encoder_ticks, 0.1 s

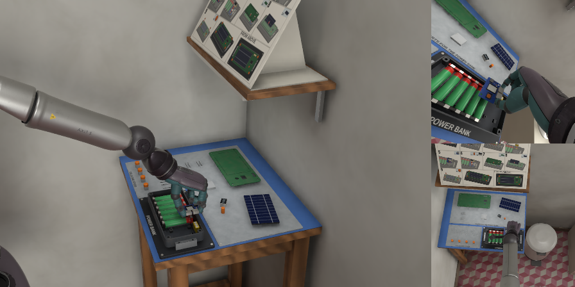R joints -17 13 -30 108 -7 23 12, 543 -99 63, 0 -10 -99, 95 -30 3, 16, tips 15 25 124, 15 68 125, 6 45 62, -10 43 56, -22 41 51. Torso joints 486. Base. Camera -9 -928 771, 53 71 -47, 80 -60 0
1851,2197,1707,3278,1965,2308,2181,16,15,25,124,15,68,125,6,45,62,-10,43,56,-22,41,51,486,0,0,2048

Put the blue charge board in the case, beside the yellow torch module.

1866,2150,1682,3351,1931,2273,2160,1,16,37,121,17,55,122,7,44,63,-10,43,56,-21,41,51,486,0,0,2048
